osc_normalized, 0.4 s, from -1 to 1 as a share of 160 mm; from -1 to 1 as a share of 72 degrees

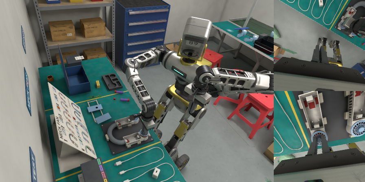R 431 81 62, 0 0 -100, -26 -97 0, 14. L 328 259 332, 0 0 -100, 0 -100 0, 4. Base. Camera 980 554 983, -53 -55 -65, -76 64 8

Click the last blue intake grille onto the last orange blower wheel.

[-0.005, 0.000, -0.042, 0.000, 0.000, 0.000, 0.85, 0.000, 0.000, 0.000, 0.000, 0.000, 0.000, 0.87, 0.000, 0.000, 0.000]
